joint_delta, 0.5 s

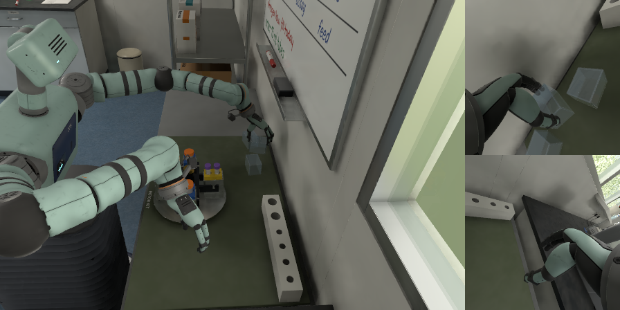R joints 126 82 -104 120 -140 113 -103, 514 -307 200, 0 0 -100, 58 -81 0, 60, tips 12 3 105, 17 75 105, 3 75 105. L joints 92 50 -70 57 98 -60 28, 742 220 97, 0 0 -100, -96 29 0, 59, tips 13 -6 104, 17 -77 106, 3 -77 105. Torso joints 157. Base. Camera 548 -781 801, 8 79 -61, 100 -7 4

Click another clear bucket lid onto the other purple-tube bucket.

R499500500499500499500499t500500500m500500500 L603546455728460360853485t500471495i500518500m500512499 B500500500
